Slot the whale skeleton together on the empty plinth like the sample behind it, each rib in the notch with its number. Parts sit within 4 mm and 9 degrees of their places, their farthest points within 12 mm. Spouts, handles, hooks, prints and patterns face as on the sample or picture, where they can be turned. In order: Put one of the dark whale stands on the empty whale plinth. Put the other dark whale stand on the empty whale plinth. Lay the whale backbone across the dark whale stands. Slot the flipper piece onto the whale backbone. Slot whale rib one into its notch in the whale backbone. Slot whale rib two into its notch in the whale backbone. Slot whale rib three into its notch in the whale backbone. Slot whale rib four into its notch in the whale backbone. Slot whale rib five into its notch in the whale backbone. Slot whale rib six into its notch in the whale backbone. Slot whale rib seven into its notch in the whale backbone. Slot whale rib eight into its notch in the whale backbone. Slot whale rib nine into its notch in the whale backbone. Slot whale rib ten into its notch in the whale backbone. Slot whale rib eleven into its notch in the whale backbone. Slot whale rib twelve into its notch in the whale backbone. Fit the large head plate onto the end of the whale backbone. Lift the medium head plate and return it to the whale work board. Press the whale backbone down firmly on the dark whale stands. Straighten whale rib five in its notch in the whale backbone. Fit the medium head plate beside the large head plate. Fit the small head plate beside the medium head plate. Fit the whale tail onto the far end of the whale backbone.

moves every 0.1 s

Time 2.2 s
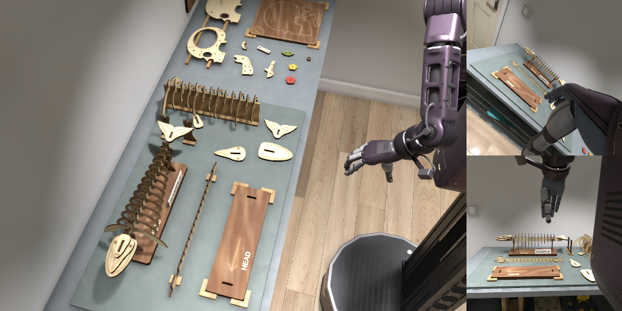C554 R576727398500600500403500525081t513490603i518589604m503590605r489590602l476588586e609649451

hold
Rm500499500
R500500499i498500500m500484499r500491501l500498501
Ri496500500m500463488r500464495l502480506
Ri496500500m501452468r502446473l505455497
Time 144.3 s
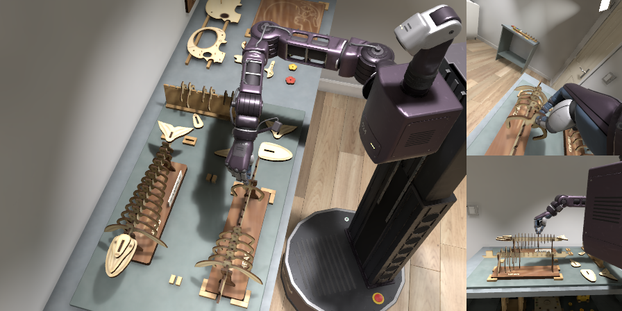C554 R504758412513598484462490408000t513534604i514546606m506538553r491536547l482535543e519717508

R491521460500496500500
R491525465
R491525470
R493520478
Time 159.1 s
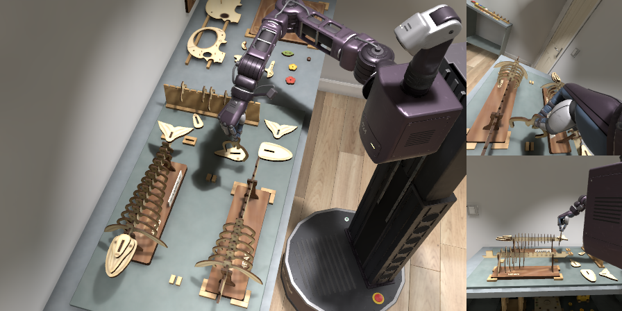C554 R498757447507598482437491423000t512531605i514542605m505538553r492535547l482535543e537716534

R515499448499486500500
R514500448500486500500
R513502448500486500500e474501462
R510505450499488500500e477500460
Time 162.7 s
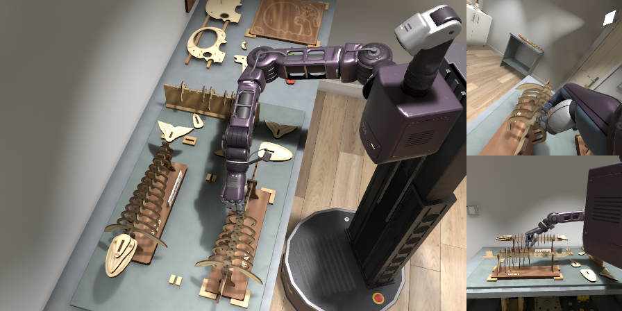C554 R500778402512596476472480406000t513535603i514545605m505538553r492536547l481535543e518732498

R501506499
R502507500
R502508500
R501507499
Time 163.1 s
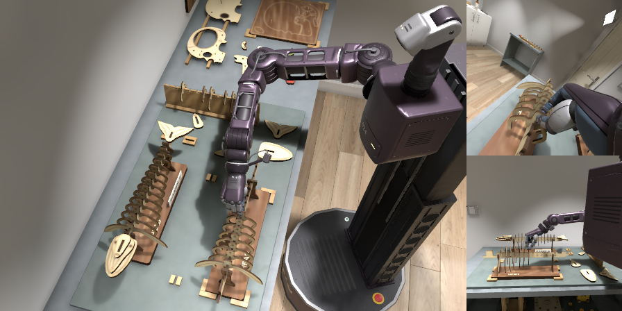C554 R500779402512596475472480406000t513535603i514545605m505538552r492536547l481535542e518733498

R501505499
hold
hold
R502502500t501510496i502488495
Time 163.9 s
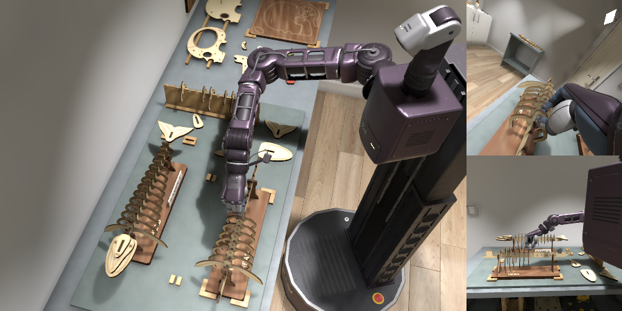C554 R501780403512596476472480406000t513532603i514550606m505538552r492536547l481535542e519733499

Rt500498500
hold
R501499499
R501498499
R501493499
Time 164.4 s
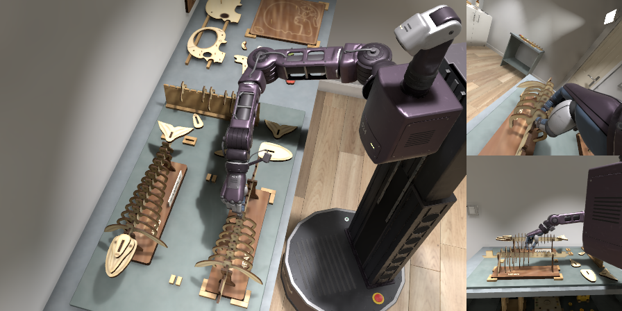C554 R501780403512596476472480406001t513531603i514551605m505538552r492536547l481535542e519733499

R501486500e498489502
R500476505500502500500i499499500
R499470513500504500500
R498477529501508499500t500498501i500501500m500500502r500500501l500500501
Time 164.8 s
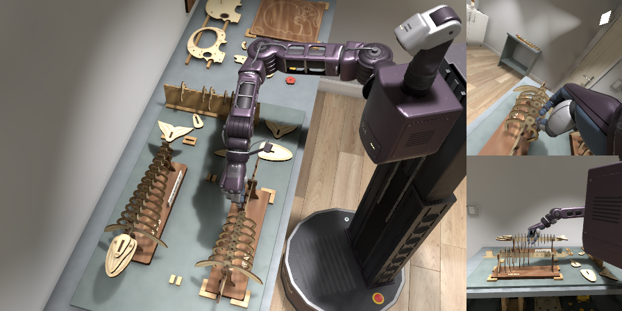C554 R500770407511596475468480407000t513531603i513550605m505538552r492536547l481535542e518728502

R496490543502511499500t499497501i500501500m500499506r500498505l501498504
R494497551502513499500t499497501m500499504r500499503l501499503
R494499552502514498500t500497501m500499506r500498505l501498505
R494499550503514498500m500500504r500499504e523491540
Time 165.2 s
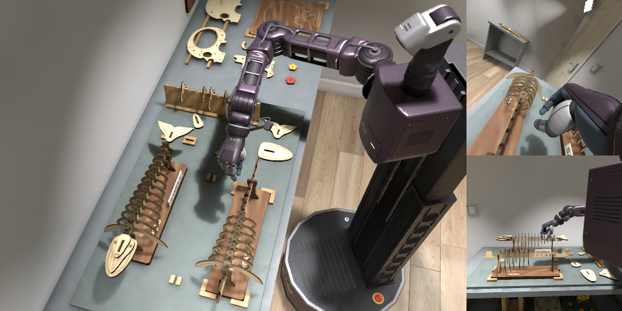C554 R497769428509597476450483415004t513528604i513551605m505536558r492534552l482533547e526725519

R494499551503514499500m500500504r500499504l500499503e525491537
R494498551503514499500t500499500r500500502e527492535
R494499552502514499500m500500502r500500501l500500501e529492533
R493499551502514499500r500500501l500500501e529493529
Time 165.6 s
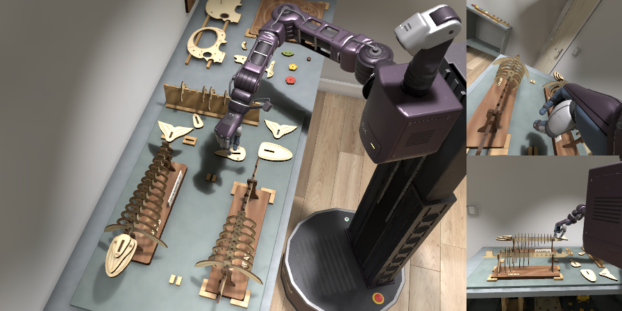C554 R494768450505597478434487426005t513527604i513551605m505537561r492534555l482533549e537721534

R493499550502515498500
R493499550502516498500
R492500550502517499500
R492500549502518500500
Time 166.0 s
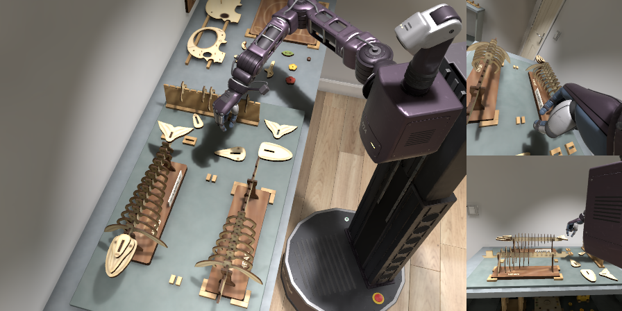C554 R491768472502598479418490444005t513527604i513551605m505537562r492534555l482532550e550719544

R491501546502518500500
R491502542501518499500
R491502540501519499500
R491502537501519500500
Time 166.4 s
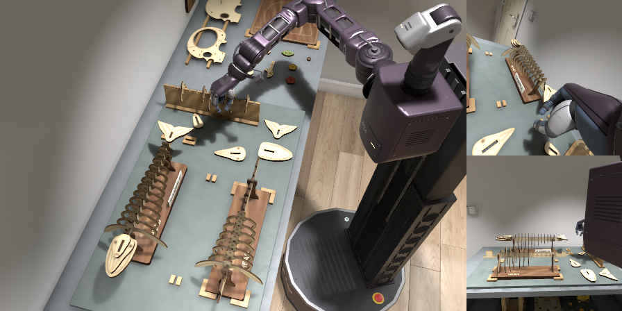C554 R487769490498598480406491468005t513527604i513551605m505537562r492534555l482532550e559718550

R491502535501519500500
R491502535500519500500
R492502535500519500500
R492503535500519500500
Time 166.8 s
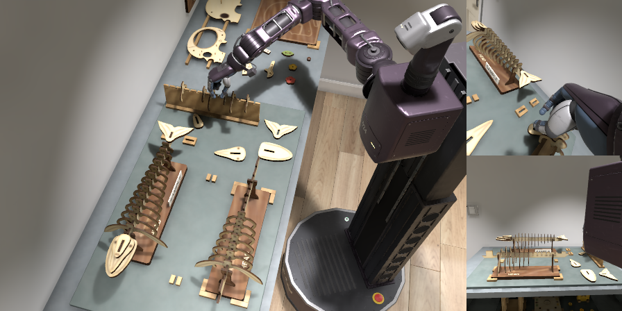C554 R483770505492598481400491495005t513527604i513551605m505537562r492534555l482532550e564717552

R491502535501520500500
R491502534501519500500
R491503534500519501500
R492509531500517501500
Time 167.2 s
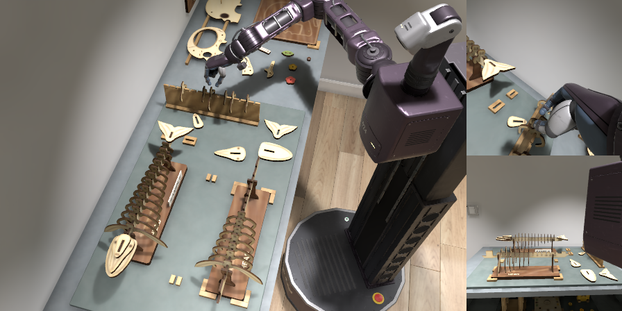C554 R479771520487598484403491522005t513527604i513551605m505537562r492534555l482532550e566717553

R494515524501513500500
R497521513501508500500
R499524504
R500522499
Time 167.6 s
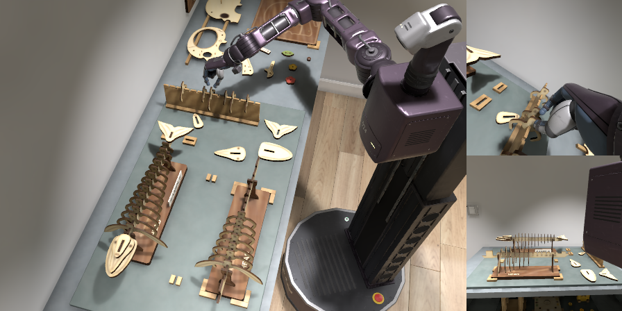C554 R477780525486598486406491532005t513527604i513551605m505537562r492534555l482532550e565718552

R501516498
R501508499
hold
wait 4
R499499499
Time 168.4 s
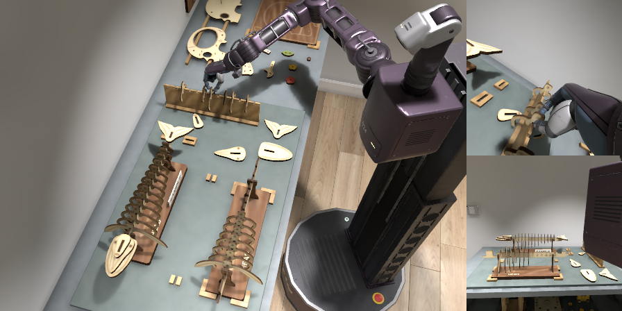C554 R477783525486598486406491532005t513527604i513551605m505537562r492534555l482532550e564719551

hold
hold
hold
R500502499t500505500i501495500
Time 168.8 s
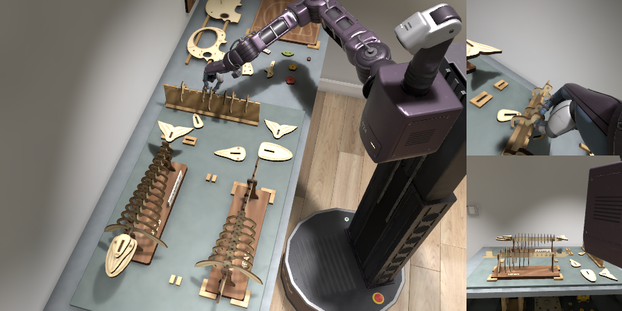C554 R477783525486598486406491532005t513527604i513551605m505537562r492534555l482532550e563719551

R500503499
R500502499i501495500
Rt500504500i500495500
R500500499t500504500i500495500
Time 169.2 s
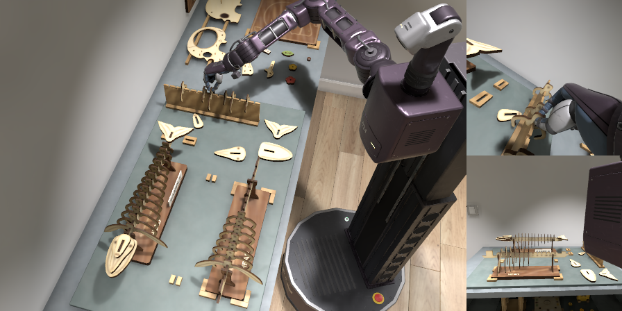C554 R477784525486598486406491532000t513532605i514546606m505537562r492534555l482532550e563720551

Rt500504500i500496499
Rt500503499i501495498
R501499499t501508496i502491496m500500498r500500498l501501499
R501494499t501511495i502488495m500500497l501500498
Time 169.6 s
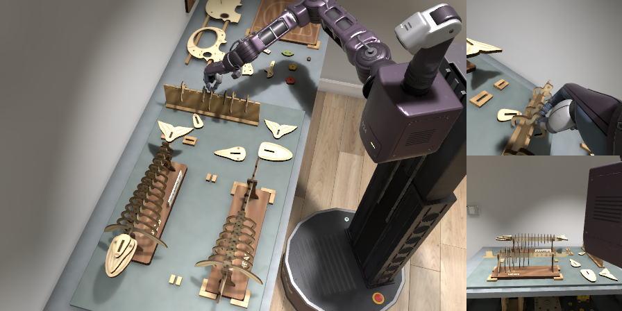C554 R477784525486598486406491532000t513532604i514544605m505537561r492534555l482533549e563720551

R500486499r500500497
R500477499t501511496m500500497l501500498
R501469499m500500497r500500498l500500498
R501459498r500500498
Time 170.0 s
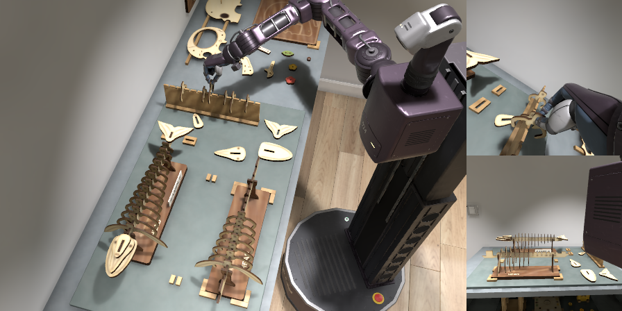C554 R477774525486598486406491532000t513532604i514544605m505537557r492534552l483533547e565718552

R501453495500498500500m500500497r500500498l500500498
R504459484500492499500
R508472472500486500500m500500498r500500498l500501498
R509486465500482500500m500500498r500500498
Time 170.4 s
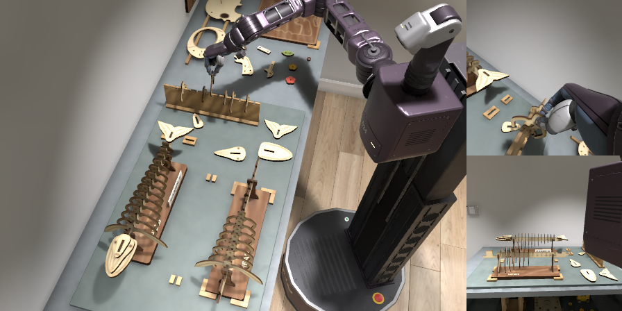C554 R478760520487598485403491522000t513532604i514544605m505537555r492534550l482533545e567715553

R509495463500481500500
R510499462500481500500
R510500462500480500500m500501499r499501499l500501499
R510500462500480500500
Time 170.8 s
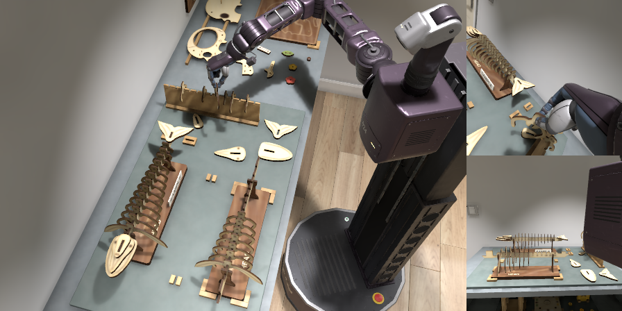C554 R483759502492598482401491490000t513532604i514544605m505537553r492534548l482534544e565716552

R510500462499481500500
R510500461499481500500
R510500462500480500500r500501499
R511500460500480499500
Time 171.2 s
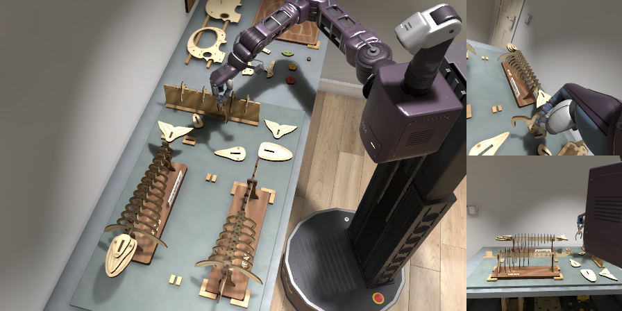C554 R487759487498598481408491463000t513532604i514544605m505538553r491535548l482535543e560717550

R512500458500481500500e481497492
R512499456500481500500e478495489
R513498454499481500500
R515500450499480500500
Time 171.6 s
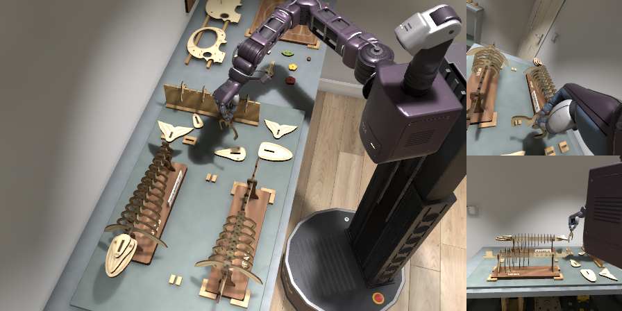C554 R492758468504598480421491439000t513532604i514544605m505538553r491535547l482535543e551717545

R516500449499481501500
R516500448499482501500
R517500447499483501500
R517500447499483500500
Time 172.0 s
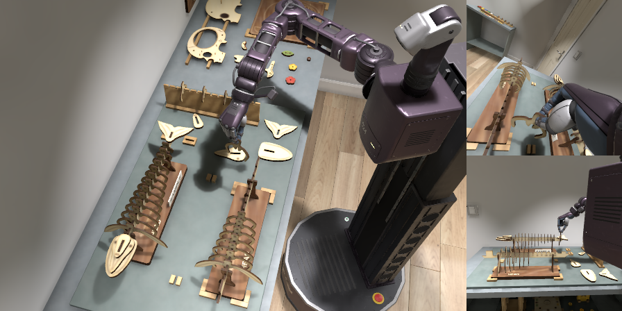C554 R499759447507598481440489421000t513532604i514544605m505538553r491535547l482535543e539719536

R517500448499484500500e471501469
R516500449498484501500
R514502450498485501500
R509509451499488500500
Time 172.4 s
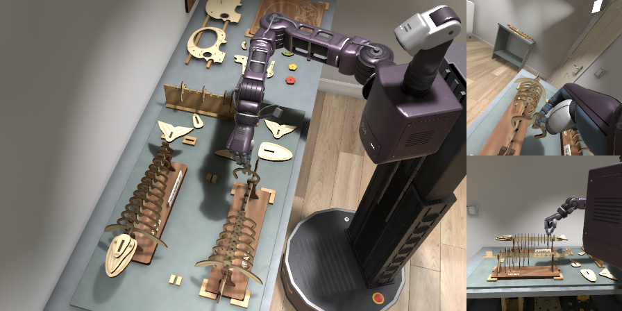C554 R505760426511598481459487410000t513532604i514544605m505538553r491535547l482535543e527720522

R503515454499491500500
R497520460
R493523467500498501500
R493518477500500501500
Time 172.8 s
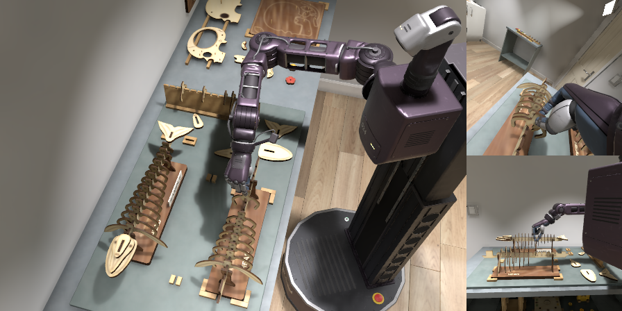C554 R503768410513598482466487407000t513532604i514544605m505538553r491535547l482535543e519725506

R496512485
R499506493
hold
hold
hold
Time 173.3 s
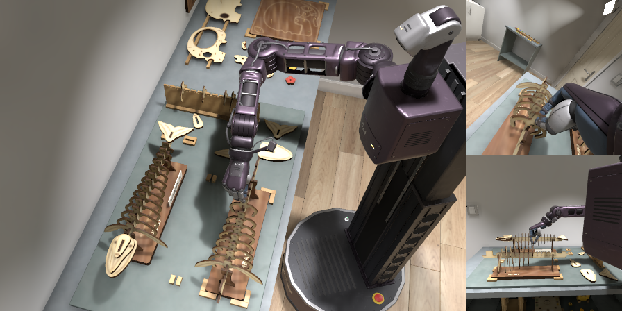C554 R502771408512598481465487407000t513532604i514544605m505538553r491535547l482535543e518728502

hold
hold
R502499499
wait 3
R501503498503500499500
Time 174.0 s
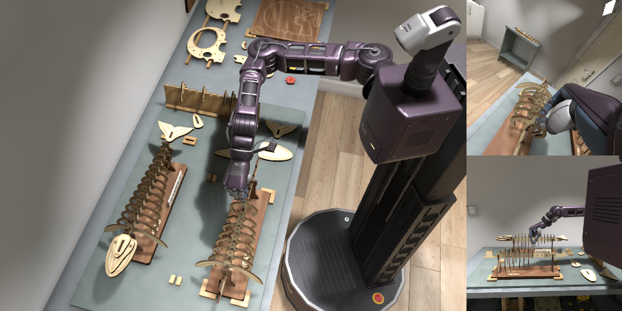C554 R502770407512598481465487407000t513532604i514544605m505538553r491535547l482535543e518728503

R500505498506499498500
R500505498
R501503499
R502503499
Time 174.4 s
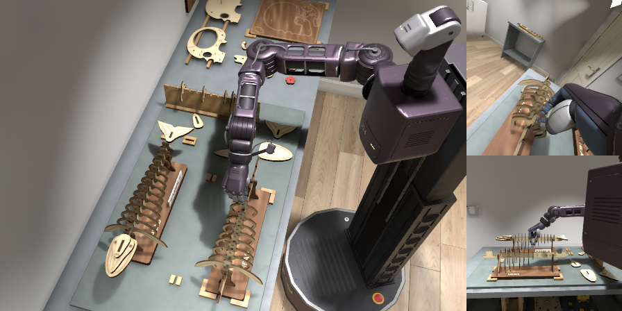C554 R502772407514598487466492406000t513532604i514544605m505538553r491535547l482535543e518727500

R501503499
R501504499
R501505499
R501506499e500499500
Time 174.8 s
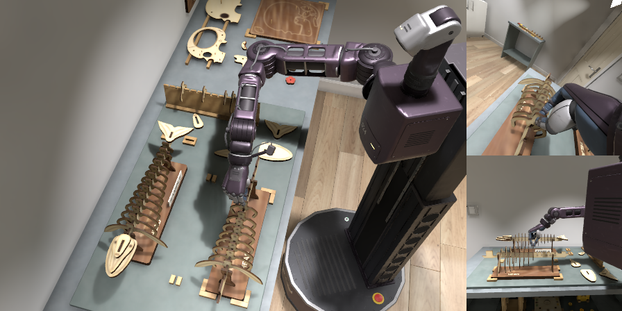C554 R502774407514598487466492406000t513532604i514544605m505538553r491535547l482535543e518728500

R501505500
R501504500
R501504500501500500500
hold
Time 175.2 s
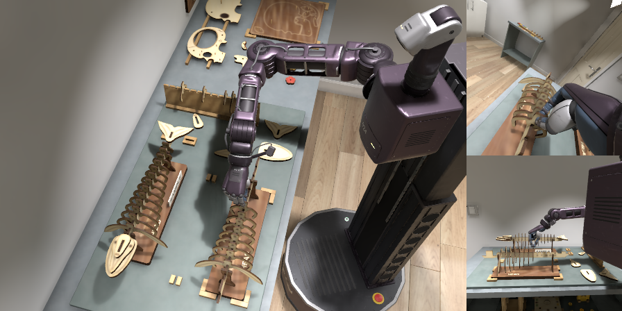C554 R502775407514598487466492406000t513533604i514544605m505538553r491535547l482535543e518728500

hold
R501503499501500499500t502514495i502488495r500501500
R501505499502500499500t504521491i504480491
R501506499t504523489i504478489
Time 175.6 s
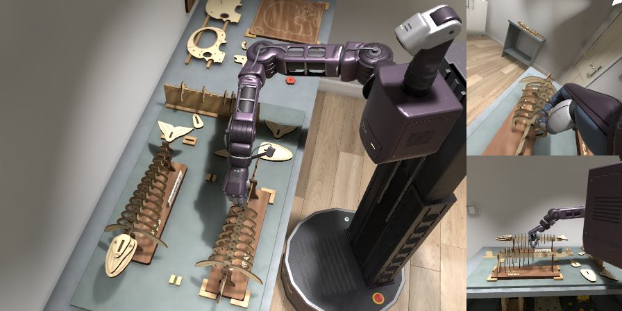C554 R502776407515598488466494406000t513533604i514544605m505538553r492536547l482535543e518728499

R501506499
R501506499
R501507499i504477488
R501507500
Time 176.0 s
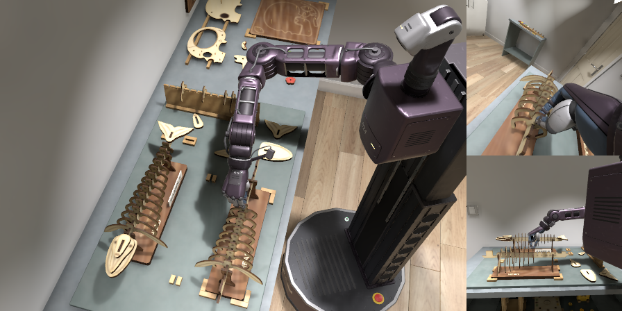C554 R502778407515598488466494406000t513534604i514544606m505538553r492536547l482535543e518729499

R501507500
R501506500
R501506499
R501505499
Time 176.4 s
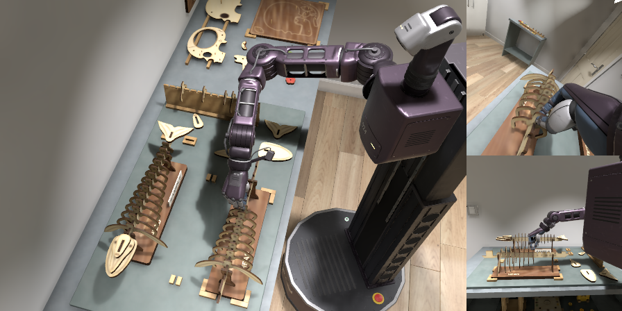C554 R502780407515598488466494406000t513534604i514544606m505538553r492536547l482535543e518730499

hold
R501503500
hold
Rt503516493i503482492
Rt501506498i501494498
R502502501t500499500i500501500
R502501502t500497500i500503500
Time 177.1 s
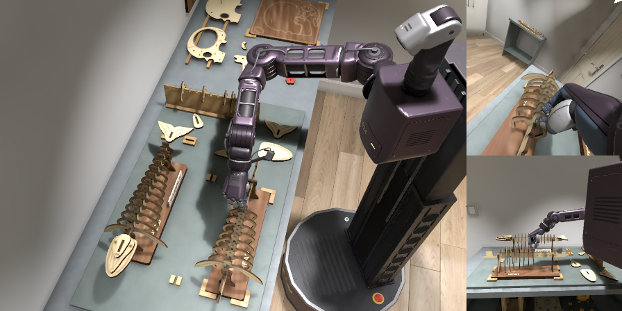C554 R502780407515598488466494406000t513533604i514546606m505538553r492536547l482535543e518730499

Rt500495500i499504499
Rt500493500i499506499m500498503r500500501l500500501
R501499500t500496501i499506499m500499503r500498505l500498505
Ri499503500m500499506r500499504
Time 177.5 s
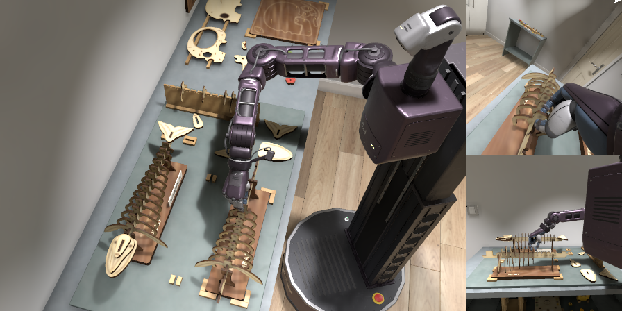C554 R502780408515598489466494406004t513527604i513551605m505536555r492535549l482534544e518730499

Rm500500505l500499502
Rm500500503r500500502l500500501
R501499499m500500502l501500501
R501494499m500500502l501499502
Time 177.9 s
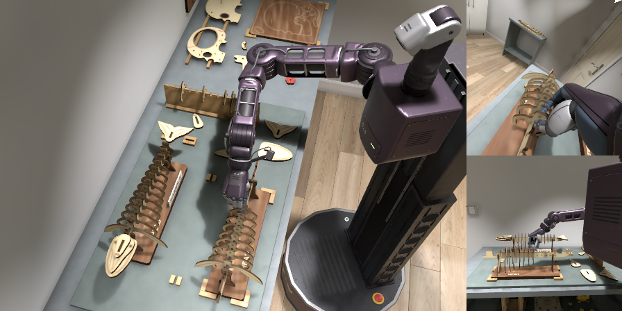C554 R502780408515598489466494406005t513527605i513552605m505536559r492535553l482533548e518730499

R501486500r500500502l501500501
R501475506500502500500m500500502l500500501
R501469514500504500500l500500501
R500477530500508500500r500500501l500500501
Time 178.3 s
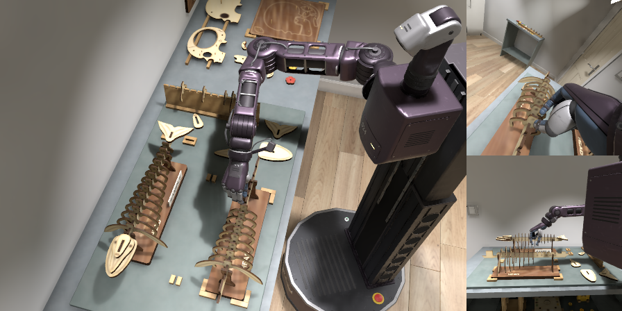C554 R502771411514598488463494407005t513527605i513552605m506536562r492535554l482533549e518725503

R498490545500512500500
R497497553500515500500r500499501
R498499554499515501500e527493549
R498499553499514501500e530493546
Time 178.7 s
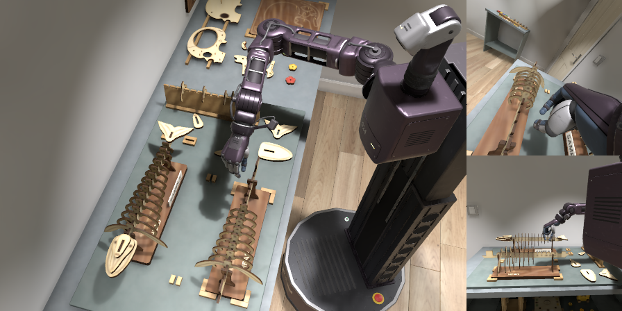C554 R501768431511598485446493416005t513527605i513552605m506536562r492534555l482533550e527723522

R498498553500514500500
R498499553500515500500
R497499553500515500500
R497499554500516501500
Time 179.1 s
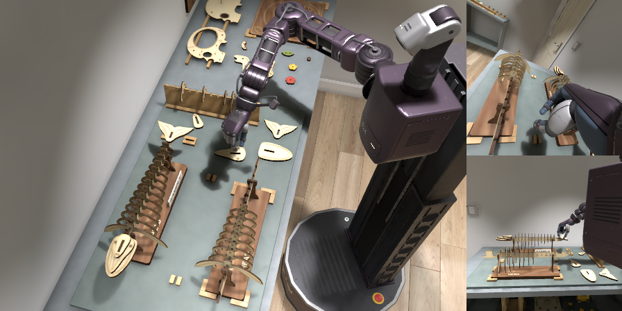C554 R499768454507598482429492430005t513527605i513552605m506536562r492534556l482533550e542721539

R498500552500517500500
R498501550500518500500
R498501547500519500500
R499501543500520500500
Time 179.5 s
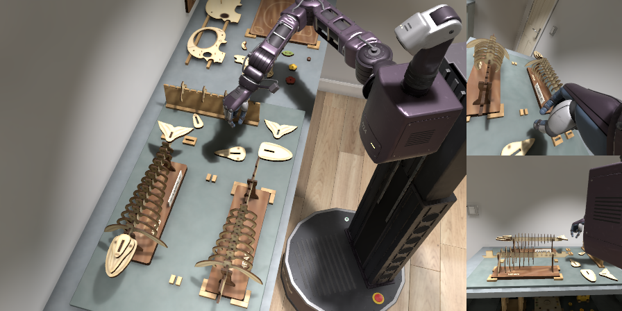C554 R498768473502598480415491448005t513527605i513552605m506536562r492534556l482533550e558719549

R499501539500519500500
R499502536501519500500
R499503535501520500500
R499503534501520500500
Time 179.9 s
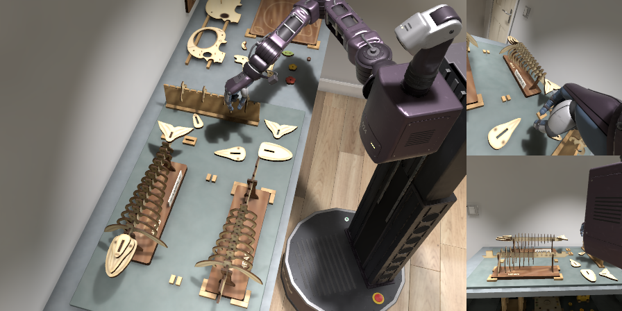C554 R497769492496598480403491477005t513527605i513552605m506536562r492534556l482533550e568716553

R499503533500519500500
R499502533500519500500
R499503533501519500500
R499503533501519500500
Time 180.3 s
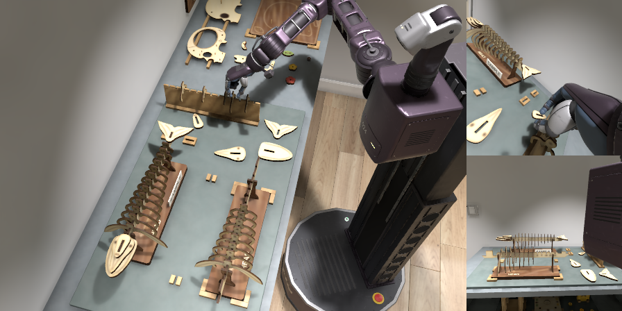C554 R497770506491598483400491505005t513527605i513552605m506536562r492534556l482533550e575714555

R499503533500519500500
R499508529500517500500
R499515523501514500500
R500522513501509500500
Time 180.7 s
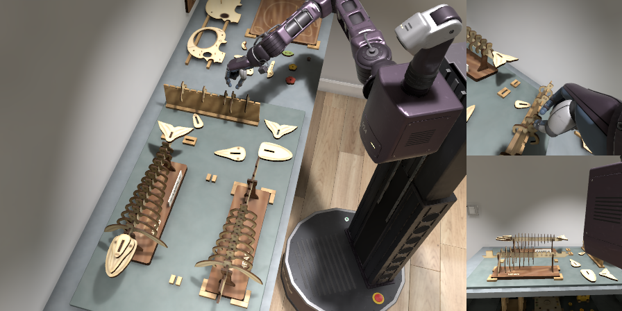C554 R496774519487598485405491529005t513527605i513552605m506536562r492534556l482533550e578713556

R500525504
R500522499
R500517499
R500509499
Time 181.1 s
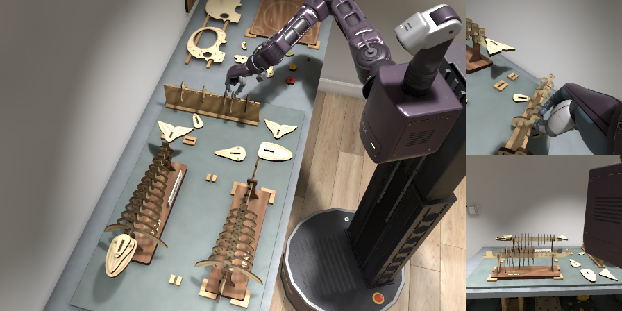C554 R496783520486598486406491532005t513527605i513552605m506536562r492534556l482533550e575715555

hold
hold
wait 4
R499499499
hold
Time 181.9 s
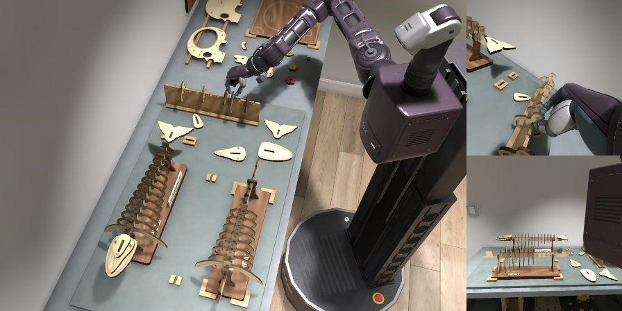C554 R496784520486598486406491531005t513527605i513552605m506536562r492534556l482533550e575715555

R500500498
hold
Rt500505500i501496500
R499501499
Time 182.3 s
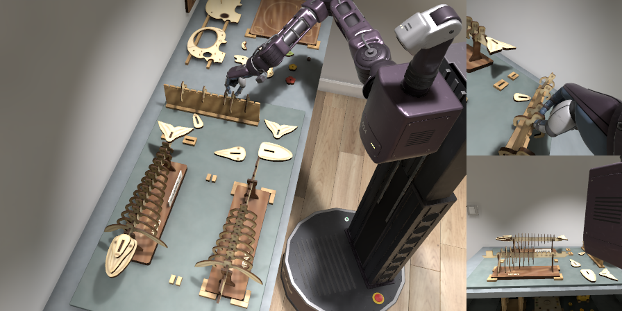C554 R496784520486598486406491531004t513528605i513552605m506536562r492534556l482533550e575715555

R499503499t500505500i501496500
Rt500505500i500496500
Rt500505500i500496500
Ri500495500
